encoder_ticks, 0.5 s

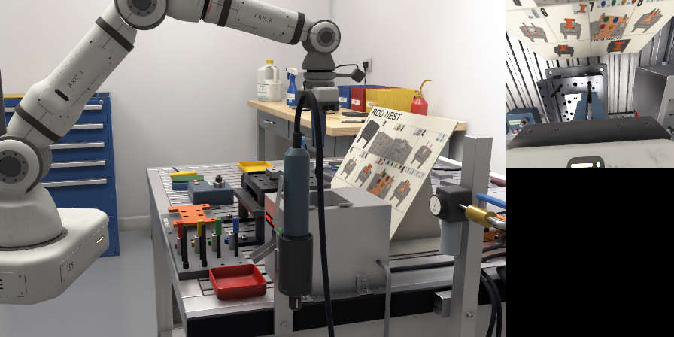R joints -15 35 71 0 74 -4, 663 167 1007, 0 0 -100, 34 -94 0, 7. Torso joints 419. Camera 627 -976 1190, -9 97 -21, 100 9 -1
1872,2446,2855,2048,2894,2000,7,419

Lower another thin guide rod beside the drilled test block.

1872,2447,2861,2048,2885,2000,0,419
